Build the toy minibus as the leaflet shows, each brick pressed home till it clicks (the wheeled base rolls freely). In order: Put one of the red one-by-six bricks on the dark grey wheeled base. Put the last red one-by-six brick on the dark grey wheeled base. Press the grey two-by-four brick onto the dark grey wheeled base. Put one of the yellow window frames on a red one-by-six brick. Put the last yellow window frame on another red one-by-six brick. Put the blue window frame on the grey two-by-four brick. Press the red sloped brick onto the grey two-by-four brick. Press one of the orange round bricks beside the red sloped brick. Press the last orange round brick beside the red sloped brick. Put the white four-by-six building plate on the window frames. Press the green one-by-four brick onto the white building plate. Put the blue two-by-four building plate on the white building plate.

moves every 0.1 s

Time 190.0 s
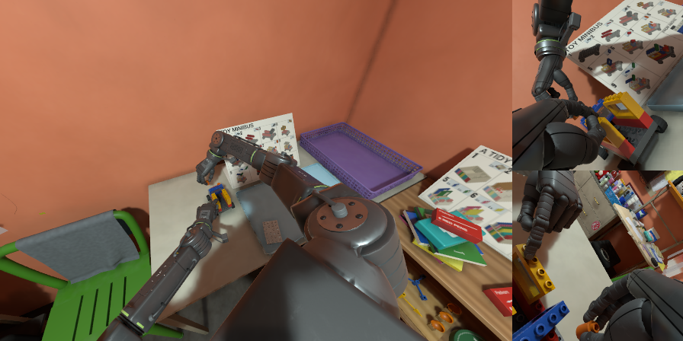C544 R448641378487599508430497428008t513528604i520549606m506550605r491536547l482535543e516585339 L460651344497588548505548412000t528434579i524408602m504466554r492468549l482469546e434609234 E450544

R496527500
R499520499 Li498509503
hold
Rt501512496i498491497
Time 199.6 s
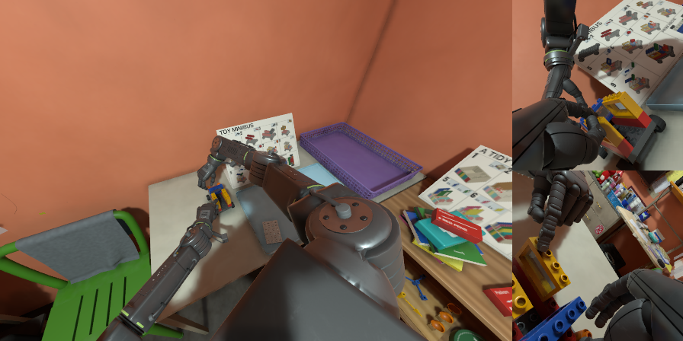C544 R449646377489599504431495428017t512524604i520554605m505554605r491534551l482533548e510584338 L459651344497588547505547412000t528434579i524406602m504466554r492468549l482469546e434609235 E450544

Rl500500501 Li499506502
Rm500501500r500501503l501499502
Rr500500502
Li500506502
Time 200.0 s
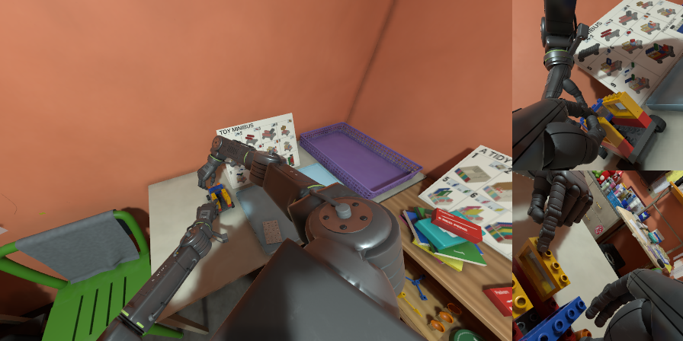C544 R449646377489599504431495428017t512524604i520554605m506554605r492535555l482533550e511584338 L459651344497588547505547412000t528434579i524406602m504466554r492468549l482469546e434609235 E450544

Rt500503500i500497500m500497500r500499501
Rt500505500i500495500m500495500
R500498498i500495500 Li499507501
R500498499501503501500t500505500i500494500m500495500
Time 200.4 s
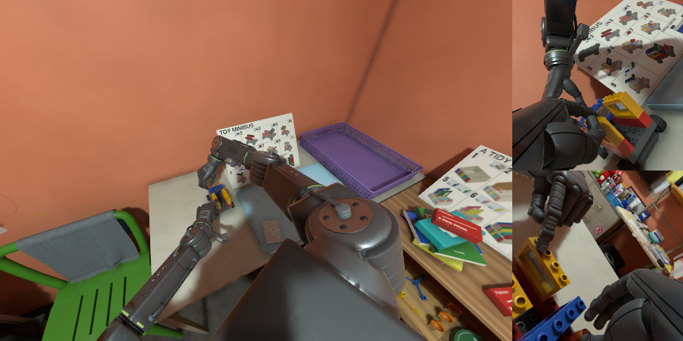C544 R449646377489599504431495428010t512528604i520550606m506551605r492534556l482533550e511584338 L459651344497588547505547412000t528434579i524407602m504466554r492468549l482469546e434609235 E450544

R500498499501505501500t500504500i500494500m500495500 Li499508502
R500499499502507501500t500504500i500494500m500495500 Li499508502
R500499499502508501500t500504500i500494500m500495500
R500500500502508501500t500505500m500495500
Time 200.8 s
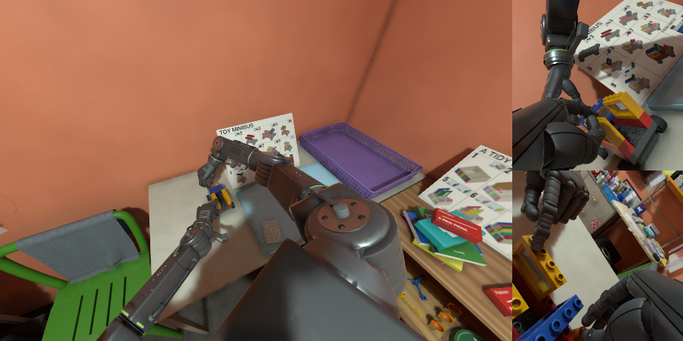C544 R448646378489599506427496432000t513532605i520544606m506545605r492534556l482533550e516585339 L459651344497588547505547412000t528434579i525408601m504466554r492468549l482469546e434609235 E450544

R499499500502508501500i500498500m500498500 Li498508502
R499499500502508501500t501505499i499497499m499497499r500500499l500500499
R499499500502508501500t501509497i498495498m499495498r500500498l500500498
R500499500502508501500t501509497r500500497
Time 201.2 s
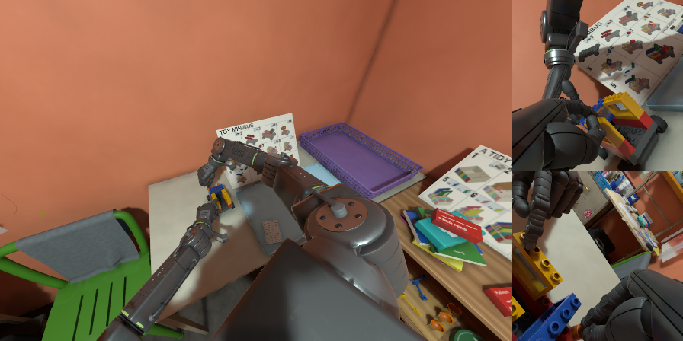C544 R448646378488599509422496438000t513535605i520542605m505543605r492534555l482533550e520587339 L459651344497588547505548412000t528434579i524408601m504466554r492468549l482469546e434609235 E450544

R500500499502508501500t500504499i500499500m500498499l501500498
R499500499502508501500t501503499l500501498 Li499507503
R499499500502508501500r500501499l500501499
Rr500501500
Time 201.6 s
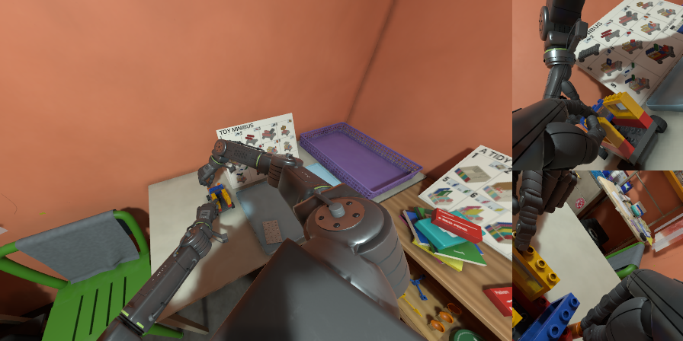C544 R448646379489599512416497446000t512535605i520541605m505542605r492534552l482533547e524588340 L459651344497588547505547412000t528434579i524407601m504466554r492468549l482469546e434609235 E450544

Rt501504499l500500501 Li498508503
Rr500500501
Li498508503
hold
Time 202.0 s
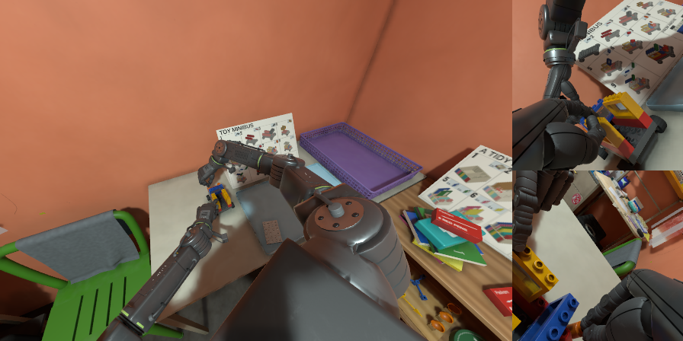C544 R448646379488598513415497448000t512535605i520541605m505542605r492534553l482533548e525588340 L459651344497588547505547412000t528434579i524407602m504466554r492468549l482469546e434609235 E450544

hold
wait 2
R500500499
Li499509503
hold
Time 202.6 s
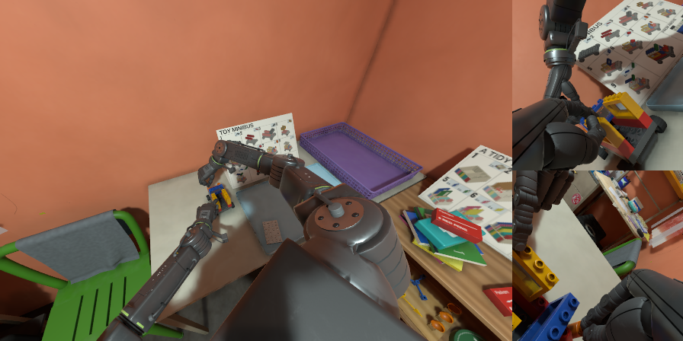C544 R448646379488598513415497448000t512535605i520541605m505542605r492534553l482533548e525588339 L459651344497588547505547412000t528434579i524407602m504466554r492468549l482469546e434609235 E450544

hold
hold
R499499499501500499500
R498499499
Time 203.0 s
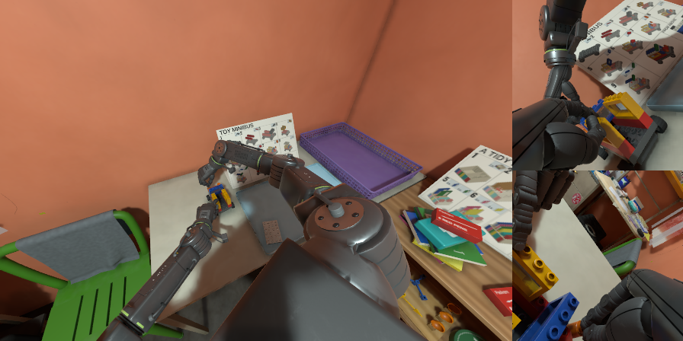C544 R448646379489598514415497448000t512535605i520541605m505542605r492534553l482533548e525588340 L459651344497588547505548412000t528434579i524408602m504466554r492468549l482469546e434609235 E450544

R498500499
R499502499
R500502498
R502501497
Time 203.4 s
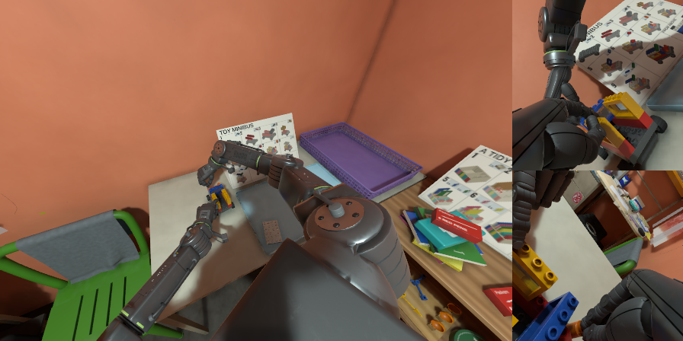C544 R447647379489598514415498448000t512535605i520541605m505542605r492534553l482533548e524588339 L459651344497588548505548412000t528434579i524408602m504466554r492468549l482469546e434609235 E450544

R502502497
R501503498
R500504499t501505498i499497499m500497499
R500504499i499496499r500500499l501500499
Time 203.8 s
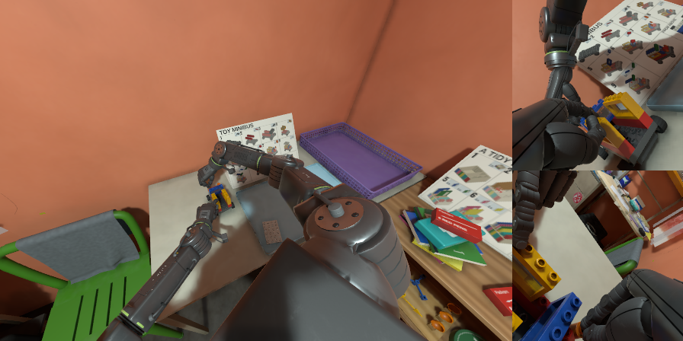C544 R447647379489598514414498448000t512535605i520541605m505542605r492534553l482533548e524588339 L459651345497588547505548412000t528434579i524408602m504466554r492468549l482469546e434609235 E450544

Rt501509497i498495498m500495498
Rt501511496i498494498m499495497r500500498l500500498
R501501499t502513495m499495497r500500498l500500498
R501499499i498494497m499494497r500500498 Li498509502
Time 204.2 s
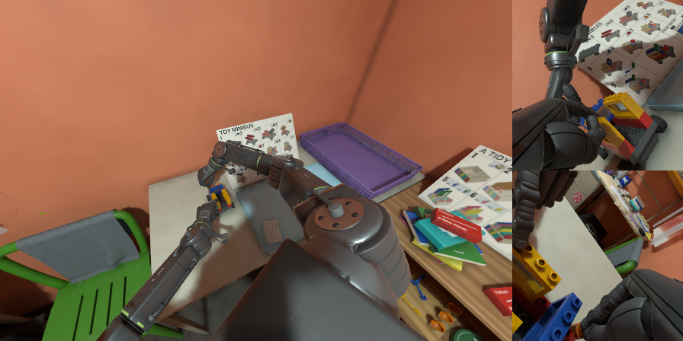C544 R447648379489598514414498448000t512536604i520540605m505541605r492534551l482533546e524589339 L459651345497588547505548412000t528434579i524408602m504466554r492468549l482469546e434609235 E450544

R501497499r500500498l501501498
R501495499r500500498
R501493499t502509497i499496498m500496498r500501498l500501498
R500492499t502507498i499500500m500498499l500500499
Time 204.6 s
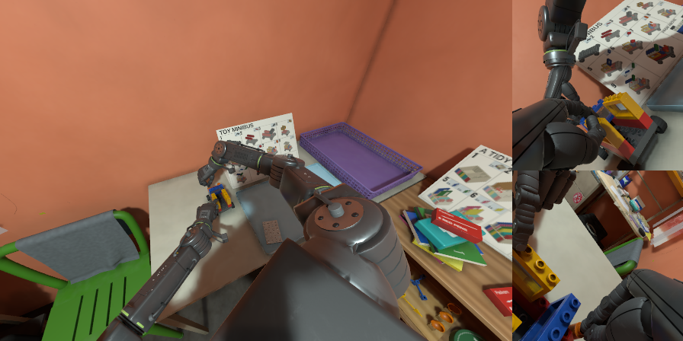C544 R448646379489598514415498448000t512535604i519538604m505541605r492535549l482535544e525588339 L459651344497588548505548412000t528434579i524408602m504466554r492468549l482469546e434609235 E450544

R500493499r500501500l500500501
R500495499r500500501
Ri500498499m500497498 Li498509503
Ri500498499r500500501
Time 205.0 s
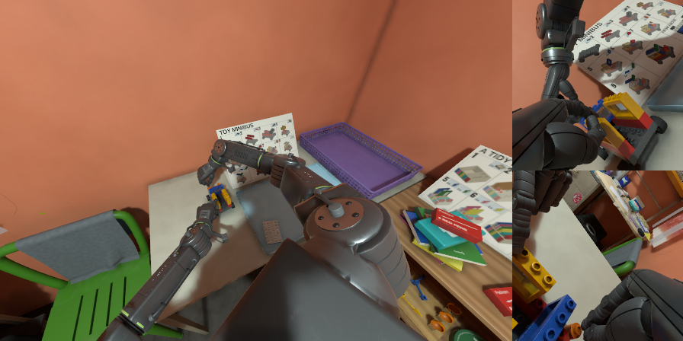C544 R448645379489598514414498448000t512535605i519540605m505541605r492535549l482534545e525588340 L459651344497588548505548412000t528434579i524408602m504466554r492468549l482469546e434609235 E450544

Rt501505499i500499500m500498499
Rt501503499i500501500m500499499r500500502l500499501 Li499509503
Rr500499502l500499502
Rt501502499i501501500m499500500r500499503l500499503
Rt501503499m499499500
Rt501504498
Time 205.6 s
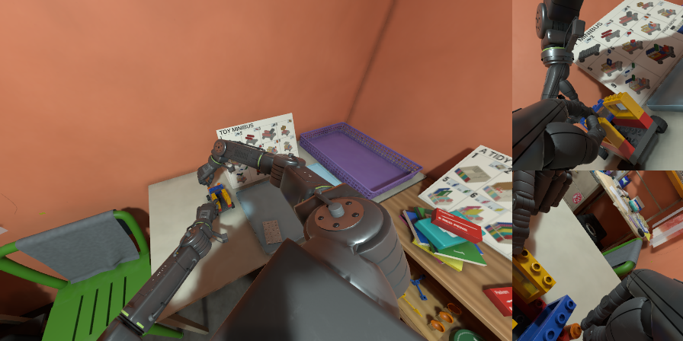C544 R448645379489598514414498448000t512534605i520540605m505542605r492534553l482533548e526588340 L459651344497588548505548412000t528434579i524408602m504466554r492468549l482469546e434609235 E450544

Ri500501500m500498499
Rt501504499
Rt501505499m500498499r500500499l500500499
Rm500498499
R500498499r500501498l500500498
R502498499t501504499l501500499
R507498501499500499500r499500500
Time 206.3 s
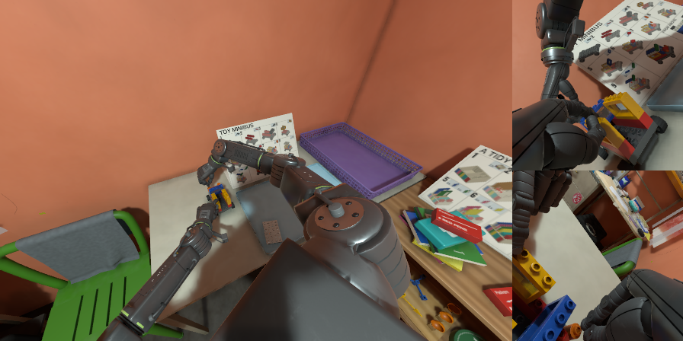C544 R448645379489598514415498448000t512535605i519540605m505542605r492535551l482533547e526588340 L459651344497588548505548412000t528434579i524408602m504466554r492468549l482469546e434609235 E450544

R512499502l500500501
R516500503498500499500l500500501
R516501502498500499500t500503498r500500501
R512505501i501502500
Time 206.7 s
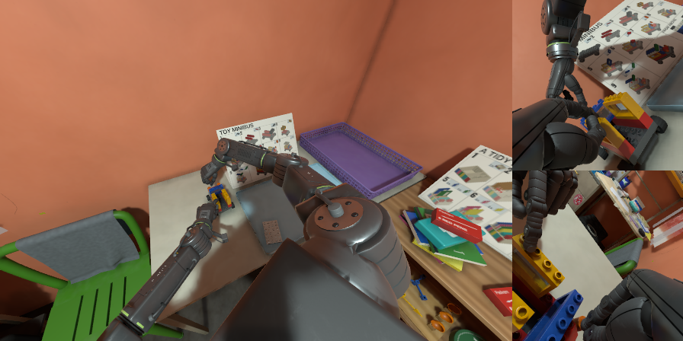C544 R452645380490599512415498448000t512535605i519540605m505542605r491534552l482533547e528587340 L459651344497588548505548412000t528434579i524408602m504466554r492468549l482469546e434609235 E450544

R507508500
R503508499t501505499i501501500
R500506499r500500499l500500499
R500505499i500501500
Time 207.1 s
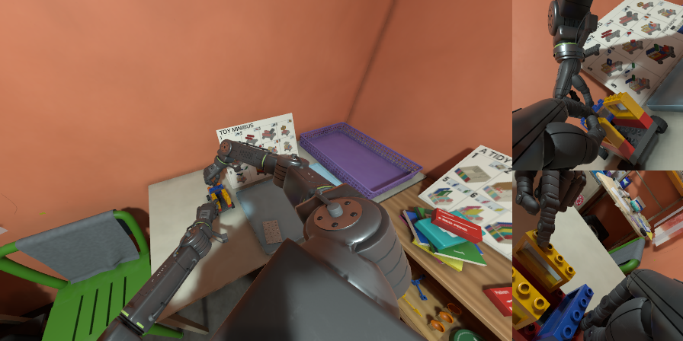C544 R453648380491599511414498448000t512535604i520539605m505541605r491534552l482533547e528588340 L459651344497588548505548412000t528434579i524408602m504466554r492468549l482469546e434609235 E450544

R500505499
R500505499t500504498i500502500
R500505499t501505498i501500500m500498499
R500506499t501505498i501500500
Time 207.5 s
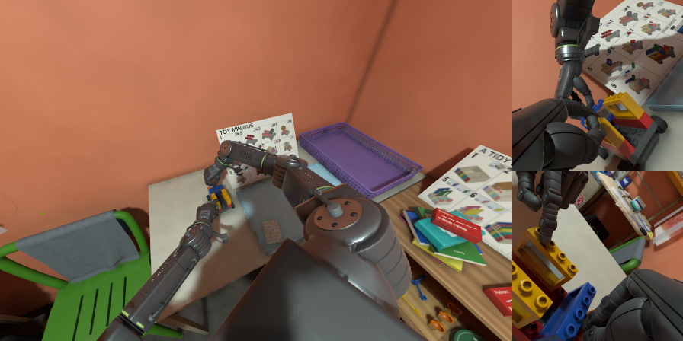C544 R453649380490599511414498448000t511534604i519538604m505541605r492534552l482533547e527589340 L459651345497588548505548412000t528434579i524408602m504466554r492468549l482469546e433609235 E450544

R500507500
R500507500500500499500 Li498508502
R501506500r500500499
R501502500
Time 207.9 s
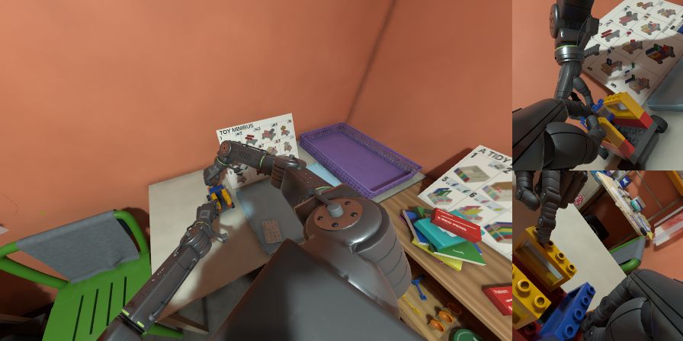C544 R453649381491599511414498448000t511534604i520537604m505541605r492534551l482533547e526589340 L459651345497588547505547412000t528434579i524408602m504466554r492468549l482469546e433609236 E450544

R502499499
R502497499t500505498
R501494499
R500492499
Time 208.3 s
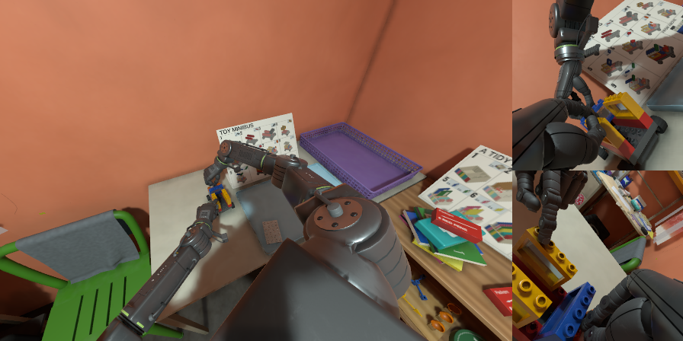C544 R453648380491599511414498448000t511535604i520538604m505541605r492534551l482533547e527588340 L459651345497588548505548412000t528434579i524408602m504466554r492468549l482469546e434609235 E450544

R500489498t500504499
R500488498i500503501 Li498509503
R500489498
hold
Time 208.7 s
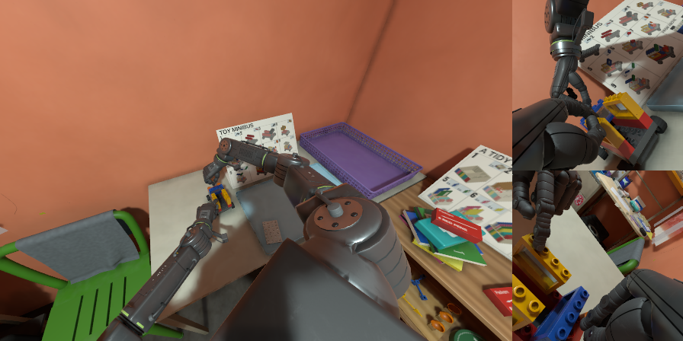C544 R453645380491599511414498448000t511535604i520539605m505541605r492534551l482533546e529587340 L459651344497588548505548412000t528434579i524408602m504466554r492468549l482469546e434609235 E450544

R500496499i500501500
Li499508503
Rm500499499
hold
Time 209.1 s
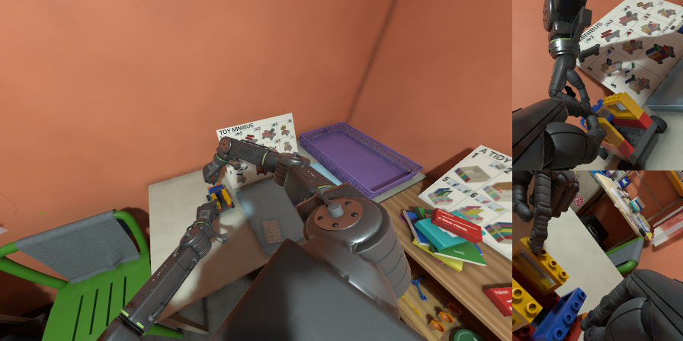C544 R453644380491599511414498448000t511535604i520539605m505542605r492534551l482533546e529587340 L459651344497588547505548412000t528434579i524407602m504466554r492468549l482469546e434609235 E450544

hold
Rt500503499i501503501
Rt500496501i502510503m499496497
Rt500481502i502525504m498490484r500500501
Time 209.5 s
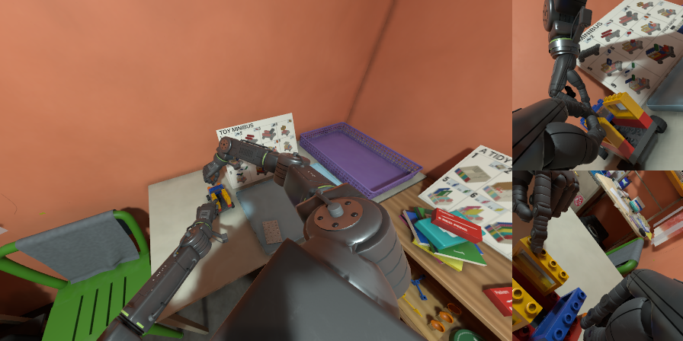C544 R453644380491599511414498448000t512533605i521544606m505541604r492534551l482533546e529587340 L459651344497588547505548412000t528434579i524407602m504466554r492468549l482469546e434609235 E450544

Rt497462501i496542501m499491469r500500502l501500501 Li499508502
Rt499464499i495540497m500497465r500499503
Rt501471497i494527496m501504474l500500502
Rt502484496i496515496r500500502l500500502
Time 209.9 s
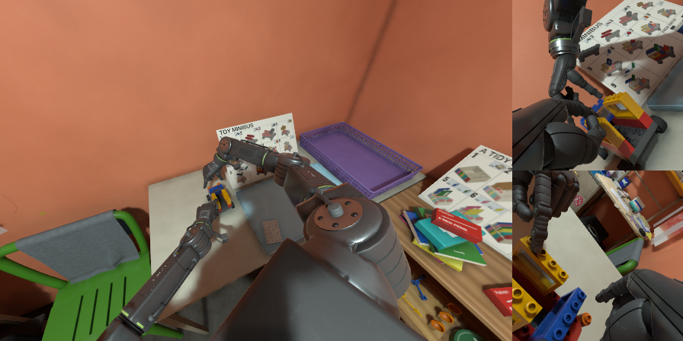C544 R453644380491599511414498448053t511494605i516584606m504535566r492533554l482533548e529587340 L459651344497588547505548412000t528434579i524408602m504466554r492468549l482469546e434609235 E450544

Ri497507498r500500502
Rt501496499m501501498
Rr500500501l500500501
Ri499501500
Rt501501501e497504498
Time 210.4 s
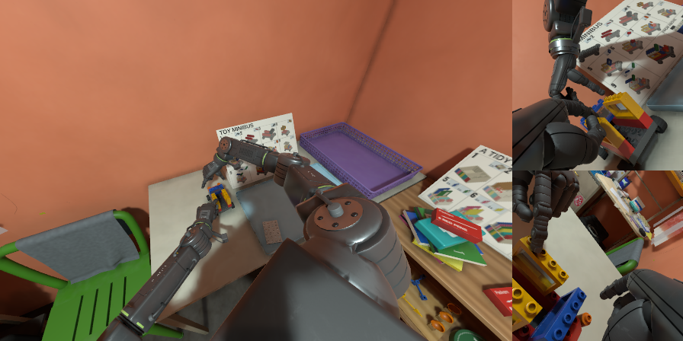C544 R453644380491599511414498448062t512488603i514589604m505537563r492534555l482533550e529587340 L459651344497588547505548412000t528434579i524408602m504466554r492468549l482469546e434609235 E450544

Ri499500500e495510494 Li499508503
Re493515491
Re491517490
R501497498t500505501i500496501e493517490
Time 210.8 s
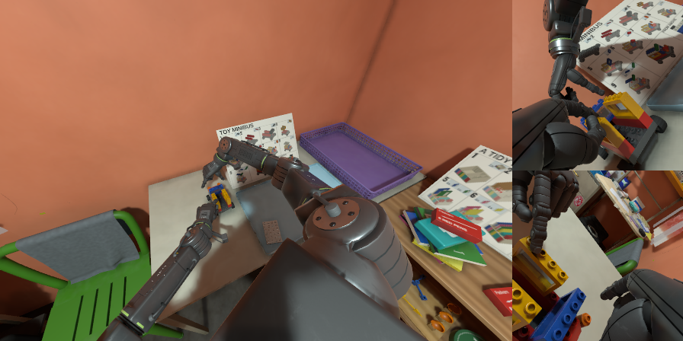C544 R453644380491599511414498448061t513489603i513589604m506537563r492534555l482533550e527591338 L459651344497588547505548412000t528434579i524407602m504466554r492468549l482469546e434609235 E450544

R505490496501501501500t500509500i500491500e504513493 L499500499
R511482492502502502500t500512496i500489497 L499497499
R527479482505505505500t500510494i500488489 L499491498i499508502
R542480471509507508500i500489487 L500485495
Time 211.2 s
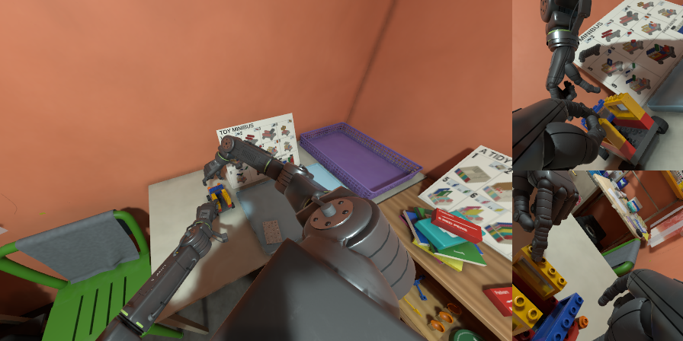C544 R456640378489599513413497450040t514503602i513576601m506537563r492534555l482533550e534595336 L460650344497588547506547412000t528434579i524410603m504466554r492468549l482469546e433608234 E450544

R554484461512509510500t499501494i500490490 L501477485i499506501
R559488455512510510500t502495492i500497495 L502472472
R560493452510510508500i500497499 L503474456i500495499e472502471
R559497451506510505500t499499489 L503479445i501493498e472505463
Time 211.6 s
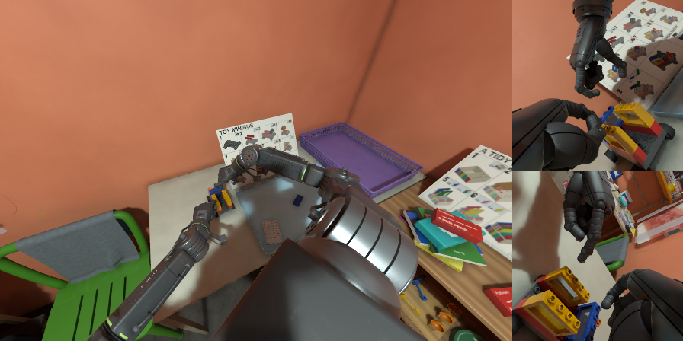C544 R474636367482594528408495460032t513507598i513567591m506537562r492534555l482533550e565591329 L459643338497588547506547412000t528434579i523415604m504466554r492468549l482469546e427608230 E450544

R557501452501509501500t500501493 L503486443i501493498e476507461
R555505453496509499500t500504495e554458475 L503492448e482507463
R554509455490509498500t500505497 L503496458
R557513457486510498500t500502500i500498500 L502498469i500499500
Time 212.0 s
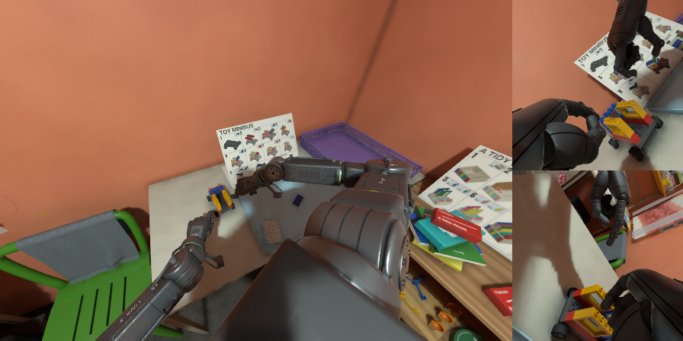C544 R492638353484594529405493470029t513510591i513566591m506537562r492534555l482533550e586578321 L460639322497588547506547412000t528434579i524409602m504466554r492468549l482469546e420610218 E450544

R559518461482510499500t500506499i501493498m500499498r500500498l501500499e537517439 L502499481
R560523462480510500500t500502500i500499500m500499500r500501500l501500500e530526432
R557532465480509503500i500502500r500500501e520535427
R551539466481508504500r500500501l500500501e512533433
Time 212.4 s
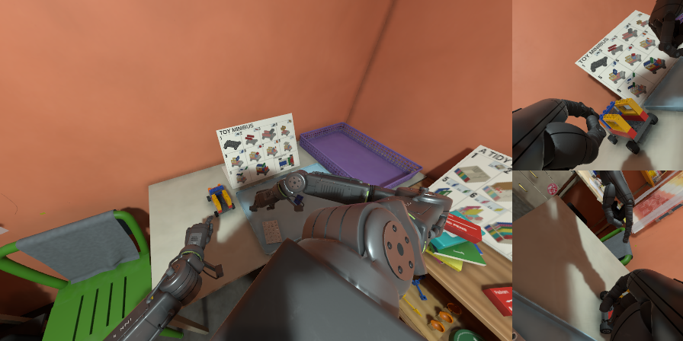C544 R510644341486598512402488482023t513514591i514563591m506536562r492534555l482533550e596585301 L461639317497588547506547412000t528434579i524408602m504466554r492468549l482469546e419611215 E450544

R540545472485507505500
R528546478489505504500
R517540486
R508531492
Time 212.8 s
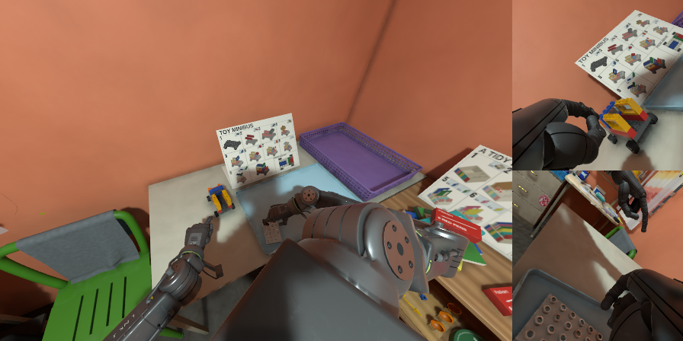C544 R520657334481598500402481490025t513513591i513565591m506536562r492534556l482533550e596594287 L461639317497588547506547412000t528434579i524408602m504466554r492468549l482469546e419611215 E450544

R504519496
L500499498
L500499498
hold
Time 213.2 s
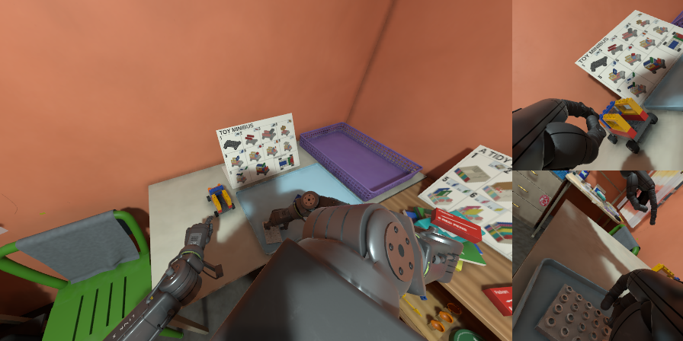C544 R521663333481598498402481491025t513513591i513565591m506536562r492534556l482533550e595596286 L461639317497588547506547412000t528434579i524408602m504466554r492468549l482469546e419611214 E450544

hold
Ri503495503
Ri504494504
Ri503493503
Ri502501503
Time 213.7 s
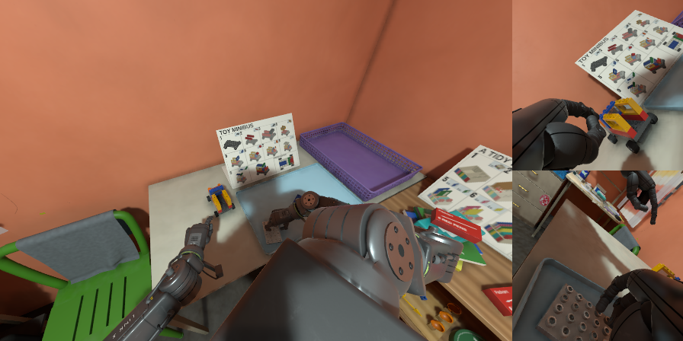C544 R521663333481598498402481491022t513513591i517560595m506536562r492534556l482533550e595596286 L461639317497588547506547412000t528434579i524408602m504466554r492468549l482469546e419611214 E450544

Ri501504503
Ri500505503
Ri500505503
Ri500504503
